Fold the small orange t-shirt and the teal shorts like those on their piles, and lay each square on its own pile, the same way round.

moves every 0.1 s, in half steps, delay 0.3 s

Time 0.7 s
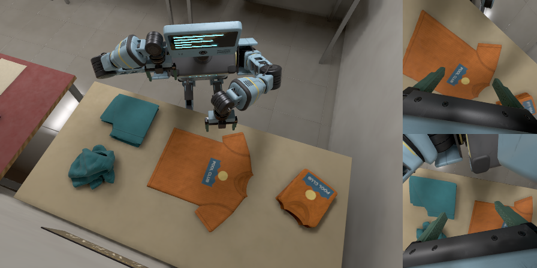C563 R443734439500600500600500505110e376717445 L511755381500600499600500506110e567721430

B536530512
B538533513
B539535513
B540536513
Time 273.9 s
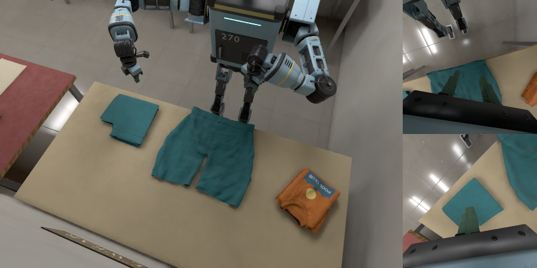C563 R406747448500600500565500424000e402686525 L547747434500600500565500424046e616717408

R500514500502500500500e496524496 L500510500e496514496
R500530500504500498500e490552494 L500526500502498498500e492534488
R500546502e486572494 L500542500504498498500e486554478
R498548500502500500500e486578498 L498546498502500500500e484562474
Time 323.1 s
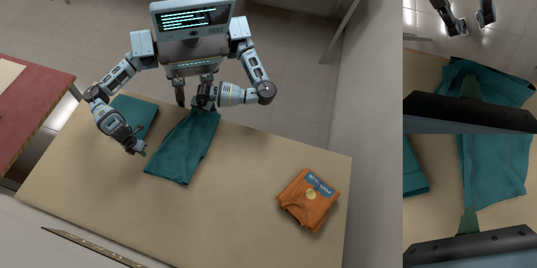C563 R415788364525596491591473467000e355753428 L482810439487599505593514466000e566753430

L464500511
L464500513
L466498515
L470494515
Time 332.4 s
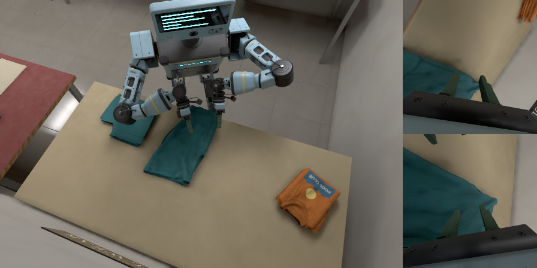C563 R473788397524571433512430430044e389770412 L509789404500571429512430430043e582725439

B499501499
B497505495
L500500500 B493509489
B489514483
B486519478
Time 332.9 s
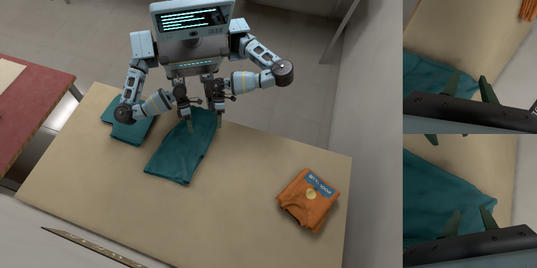C563 R474788398524571433512430430044e390769412 L509788404499571429511430430043e583725439

B483524474
B480527470
B478530466
B476533462
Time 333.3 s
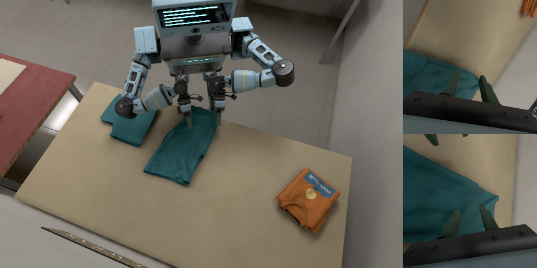C563 R473788403520571432508430429044e390769422 L509788407496571429508430429043e584725439

B474535460
B473536458
B473537457
B473538457
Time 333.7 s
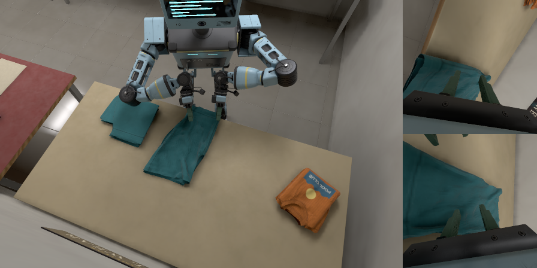C563 R473788415513571430501430429044e393769442 L509788415489571430501430429043e587725439

B473537458
B474536459
B476534461
B477532464
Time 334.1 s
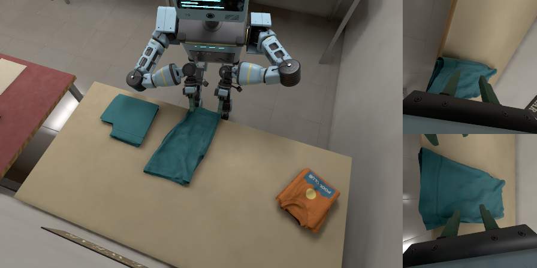C563 R475788432503570429491430430044e398769467 L511788427478570432490430430043e591725439

B479529467
B481525471
B484521476
B488516481
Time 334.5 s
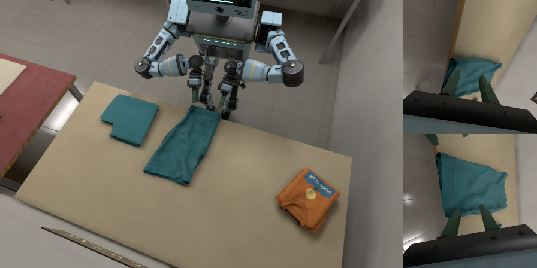C563 R479788445495570429483430431044e407769490 L513788436471570435482430431043e594725438

B491512486
B494507491
hold
hold
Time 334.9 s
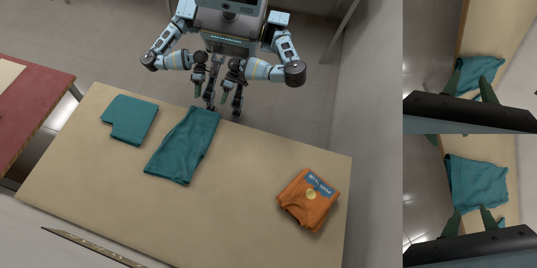C563 R481788452490570430478430433044e413769503 L515788441466570438477430433043e596725437

hold
hold
hold
hold
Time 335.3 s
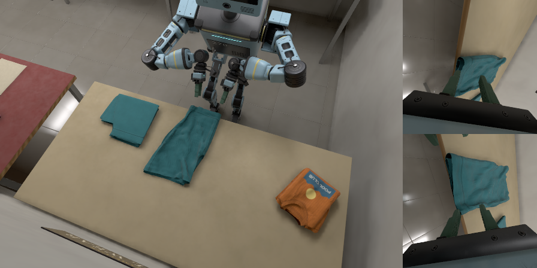C563 R482788453489570430477430433044e415769506 L515788442466570438477430433043e597725437

hold
R500502500 L500502500
R500512498494500502500e494492502 L498512498496500502500
R498524498490500504500e490486504 L498524498490500504500
R496528498488500504500e490488504 L498530496488500504500
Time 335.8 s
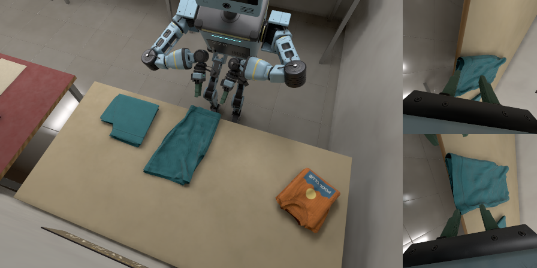C563 R482788453489571430477430433044e415769506 L515788442466570438477430433043e597725437

R496530498488500504500e492492502 L496530496488500504500
R500530496486500504500e494462488 L496530498486500504500
R502530496486500502500e503410464 L496530498486500504500
R502528496488500502500e517376446 L498528498488500504500
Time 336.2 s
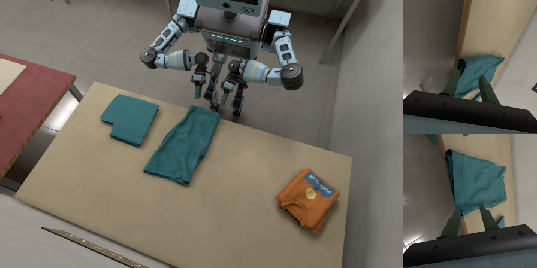C563 R481793453487565425479424438044e413767507 L515794441464565433479425438043e595729437

R500526498492500504500e541368439 L498526498490500504500
R498526500492500504500e569372439 L496524496490502504500
R494526500490502504500e589382440 L498526496490502502500
R494526500492502502500e593412452 L498524498490500502500
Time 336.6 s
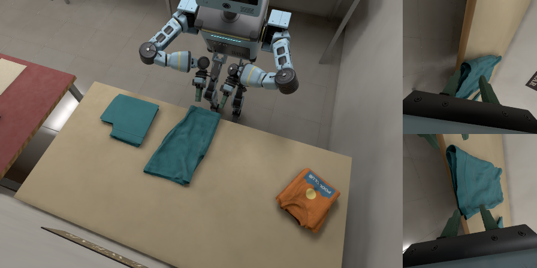C563 R481800452485557419481418446044e414751500 L514800440462557427481418446043e590736436

R494520498494502502500e581442467 L498518500492500502500
R496510498e550470483 L498510500496500502500
L500504500
R500502502500500500500
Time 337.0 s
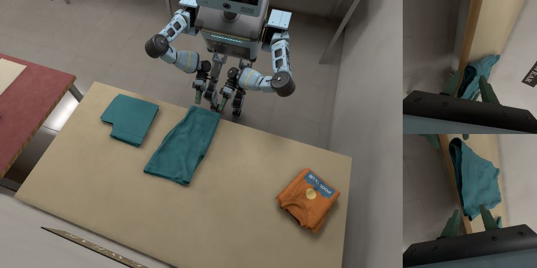C563 R480805452484551416483414451044e432726487 L514805440460551424482414451043e587742436

hold
hold
R500500500500500500503 L500500500500500500506
R498504498 L498504498
